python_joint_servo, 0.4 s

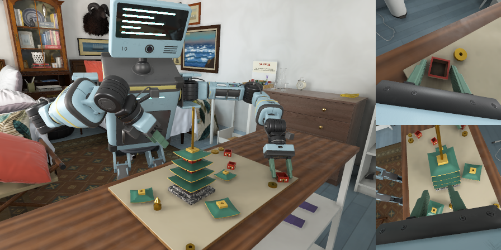R joints 116 23 -66 70 -65 90 -60, 569 -46 222, -24 62 -75, 93 36 0, 42. L joints 121 75 -110 96 -89 30 -3, 594 435 31, 62 -26 -74, -39 -92 0, 52. Torso joints 362. Base. Camera 1223 -213 477, -89 35 -29, 37 93 2
right.servo_j([2.026, 0.399, -1.150, 1.222, -1.127, 1.578, -1.044])
right.gripper.move(0.042)
left.servo_j([2.116, 1.314, -1.913, 1.680, -1.562, 0.515, -0.052])
left.gripper.move(0.052)
torso.move(0.362)
base.move(0.000, 0.000, 0.000)

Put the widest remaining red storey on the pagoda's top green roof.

left.servo_j([2.114, 1.312, -1.913, 1.678, -1.561, 0.514, -0.053])
left.gripper.move(0.047)
